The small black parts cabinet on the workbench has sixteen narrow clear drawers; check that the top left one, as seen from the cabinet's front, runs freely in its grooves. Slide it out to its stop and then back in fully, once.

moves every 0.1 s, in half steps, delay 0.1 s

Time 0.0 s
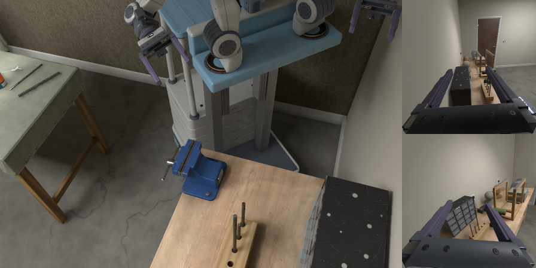C551 R474657426544507410413530460080e501608500 L596646438461507408408495539080e583608550

hold
R509506494501496503500
R524518483502492504500
R547534467503484509500
R569550453505478513500
R587564441506470519500
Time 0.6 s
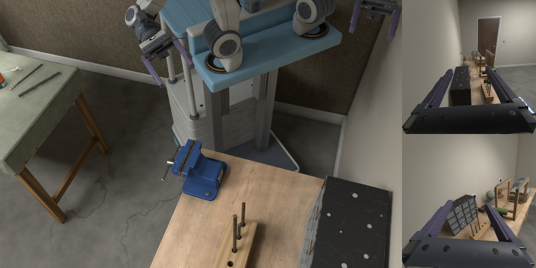C551 R476659423547508412414529457080e501608499 L596646438461507408408495539080e583608550

R599574434509466523500
R606582430507464525500
R610584428507464525500
R611586426507464525500
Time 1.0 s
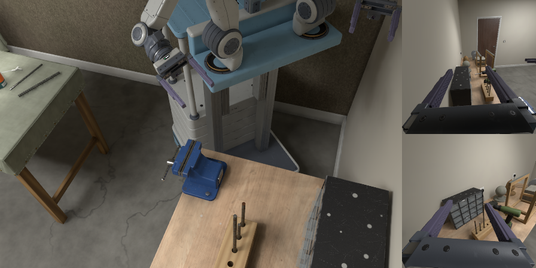C551 R488668415557516420419523446080e497608495 L596646438461507408408495539080e583608550

R611586426507464525500
R612586429507464525500
R612588429507466525500
R611588431506466526500
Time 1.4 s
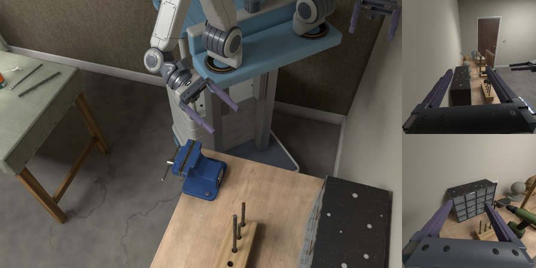C551 R507682403570528435430515431080e493610484 L596646438461507408408495539080e583608550

R611588431505466525500
R611586431505466525500
R611586433505468525500
R611588433503470524500
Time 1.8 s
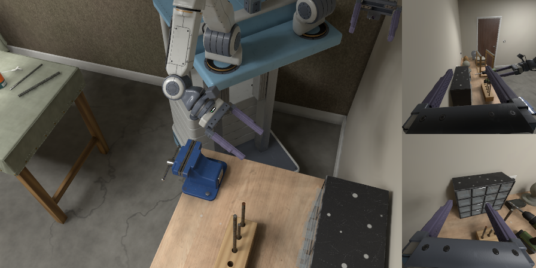C551 R524696392577540449442509419080e493615469 L596646438461507408408495539080e583608550

R610588435502470526500
R604584440501472523500
R595576446500474522500
R578562457500480517500
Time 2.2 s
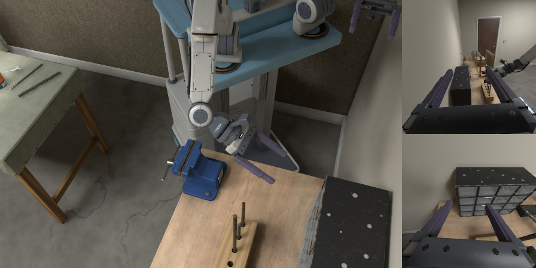C551 R541709382578550463455503411080e499622454 L596646438461507408408495539080e583608550

R560548469501486513500
R540532481499490509500
hold
R508506496499498502500
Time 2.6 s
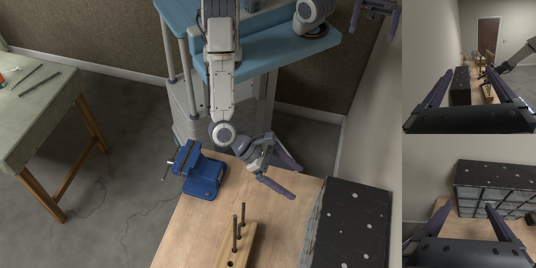C551 R552718376577557471464501407080e505629446 L596646438461507408408495539080e583608550

hold
R501500498
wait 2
R508506498
R522516493
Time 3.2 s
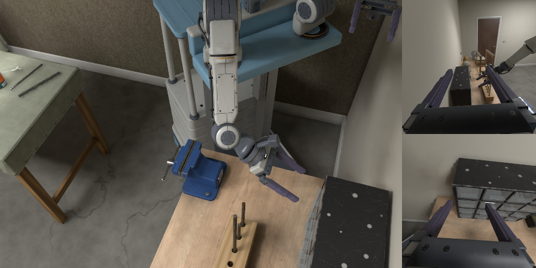C551 R553719376577557471465500406080e505629445 L596646438461507408408495539080e583608550

R535528488
R547536484
R549538482500498500500
R549534482
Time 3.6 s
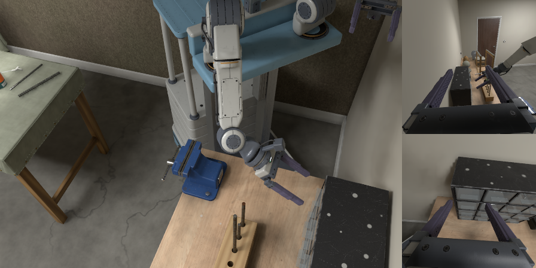C551 R557722374577557471465500406080e507632443 L596646438461507408408495539080e583608550

R539530486
R531522490
R520514492
R513508495
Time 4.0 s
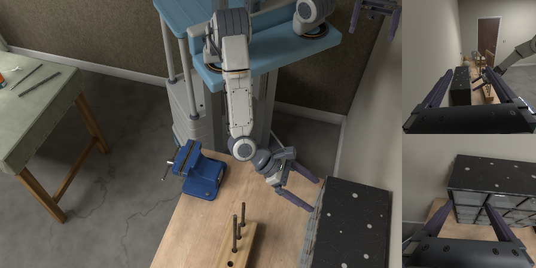C551 R564727372577557472466500406080e511636439 L596646438461507408408495539080e583608550

hold
hold
hold
R500502500500500500460
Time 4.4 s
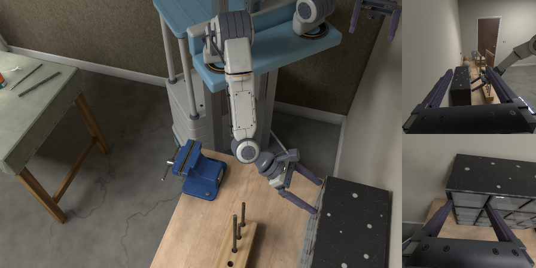C551 R566728371577557472466500406080e512637438 L596646438461507408408495539080e583608550

R500502500500500500460
R500500500500500500460
R500500500502500501490
R500500500502500501490
R500500500502500501490
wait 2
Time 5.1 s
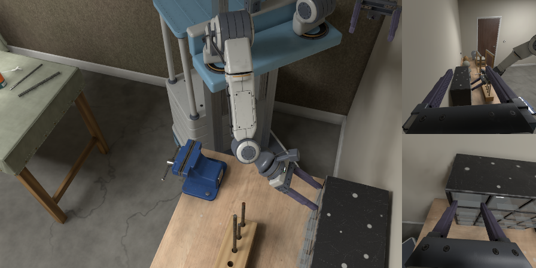C551 R566728371577557472466500406055e512637438 L596646438461507408408495539080e583608550

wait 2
R499500502
R489500505
R477500509
R457500517
R440500524
R424500530
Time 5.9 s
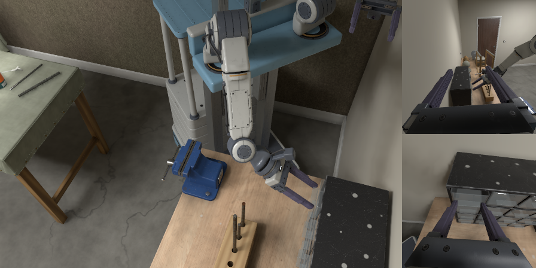C551 R563728372577558472466500406055e511636439 L596646438461507408408495539080e583608550

R412500532
R410500535
R414500533
R425500528
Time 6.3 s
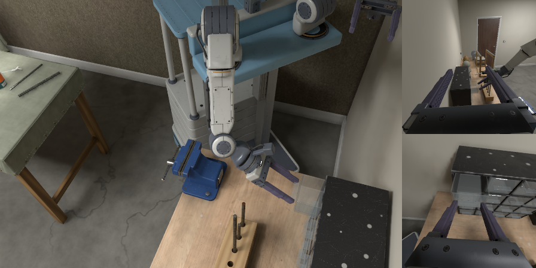C551 R549728377577558472466500406055e504634441 L596646438461507408408495539080e583608550

R437500525
R453500519
R467500513
hold
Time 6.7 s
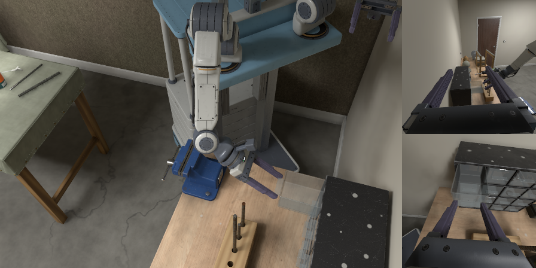C551 R540728381577558472466500406055e498633442 L596646438461507408408495539080e583608550

hold
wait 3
R499500502
R496500502
R493500503
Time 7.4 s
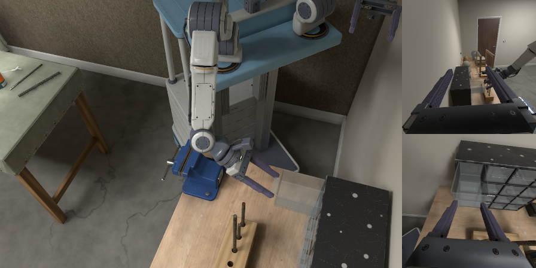C551 R538728381577558472466500406055e496633443 L596646438461507408408495539080e583608550

R492500504
R492500504
R489500505
R489500505
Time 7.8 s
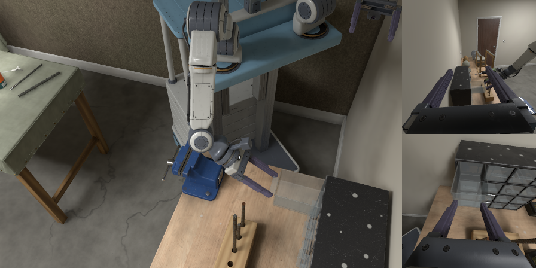C551 R537728382577558472466500406055e496632443 L596646438461507408408495539080e583608550

R489500505
R500500500500500500500
hold
R502500501
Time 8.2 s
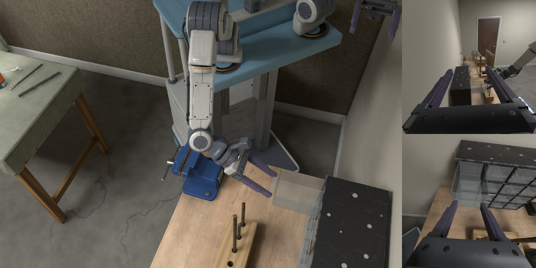C551 R537728382577558472466500406055e495632443 L596646438461507408408495539080e583608550

L500500500
hold
R500500500
R506500499
R515500496
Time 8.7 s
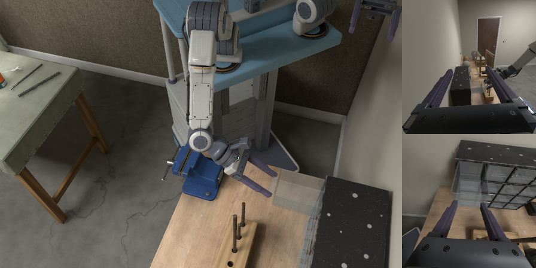C551 R537728382577558472466500406055e495632443 L596646438461507408408495539080e583608550

R532500488
R554500481
R574500473
R586500470
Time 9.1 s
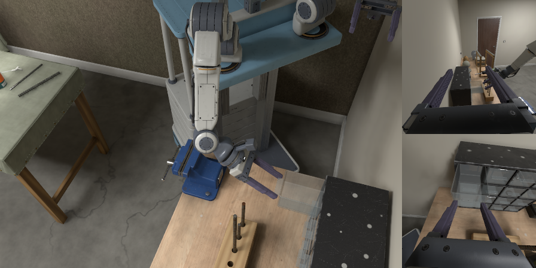C551 R542728380577558472466500406055e498633442 L596646438461507408408495539080e583608550

R590500467
R589500466
R581500471
R570500475
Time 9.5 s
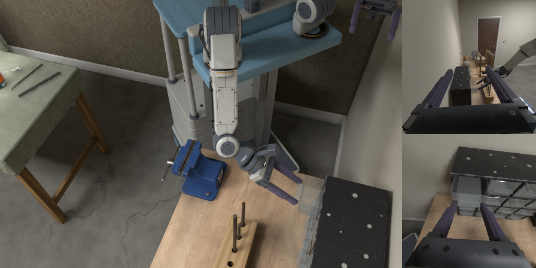C551 R555728375577558472466500406055e505634440 L596646438461507408408495539080e583608550

R555500480
R542500485
R530500489
R522500493
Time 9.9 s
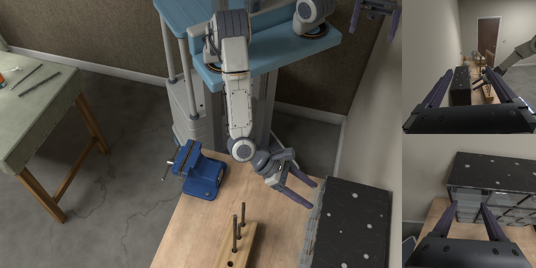C551 R563728372577558472466500406055e511636439 L596646438461507408408495539080e583608550

R515500496
R509500497
R506500499
R503500499
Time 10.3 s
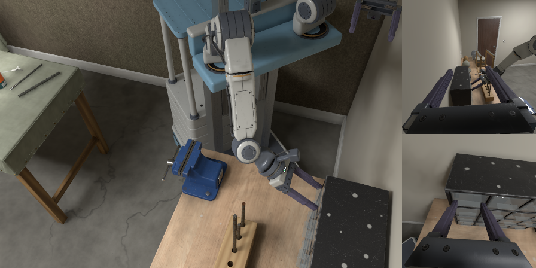C551 R566728371577558472466500406055e512637438 L596646438461507408408495539080e583608550

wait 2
R500500500500500500525
R500498500
R497498501
R493494503
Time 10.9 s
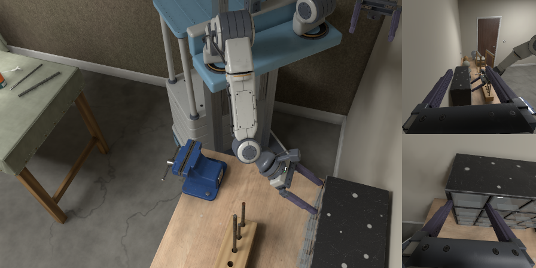C551 R566728371577558472466500406080e512637438 L596646438461507408408495539080e583608550

R480484508
R465472512
R442456521
R425442528
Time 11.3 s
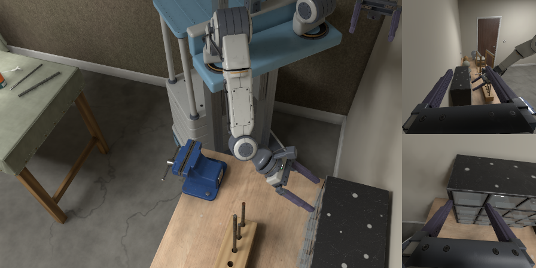C551 R563726372577558472465500406080e511635440 L596646438461507408408495539080e583608550

R414436533
R415436532
R430448527
R448462520
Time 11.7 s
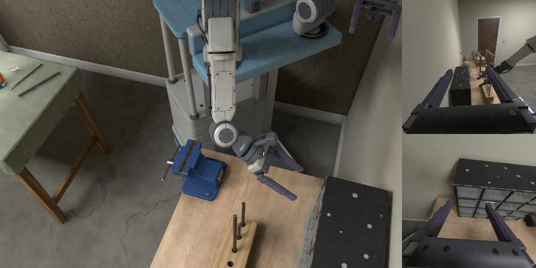C551 R550716377577558471465500406080e505628446 L596646438461507408408495539080e583608550

R469476513
hold
hold
hold
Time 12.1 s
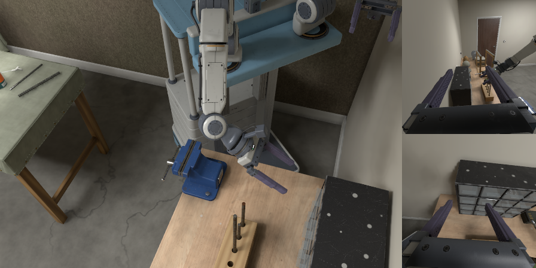C551 R545712379577558472466500406080e501625450 L596646438461507408408495539080e583608550

hold
hold
hold
hold
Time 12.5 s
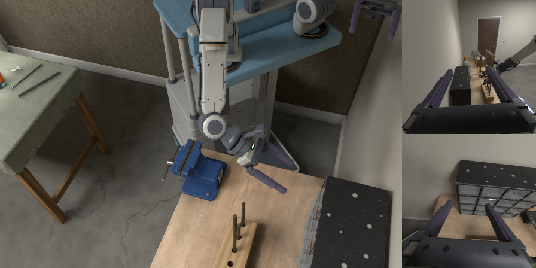C551 R545712379577558472466500406080e501625450 L596646438461507408408495539080e583608550

hold
hold
hold
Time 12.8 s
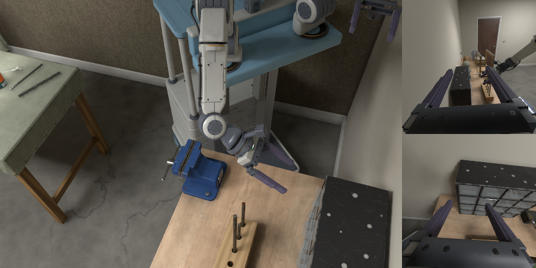C551 R545712379577558472466500406080e501625450 L596646438461507408408495539080e583608550

hold
hold
hold
hold
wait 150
done
